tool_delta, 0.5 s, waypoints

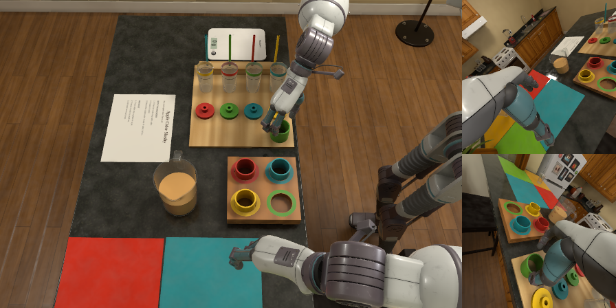R 170 1036 784, -1 100 0, -71 -1 -70, 67, tips 21 14 153, 30 102 155, 5 102 155. L 93 830 252, 1 100 1, 90 0 -43, 119, tips 21 14 152, 30 -130 154, 6 -130 154. Base. Camera 1125, 1 84 54, 100 -1 0

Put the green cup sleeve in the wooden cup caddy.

R499499541500500500495t500502500i500498500m500498500 L501500499500500500500 B500500500
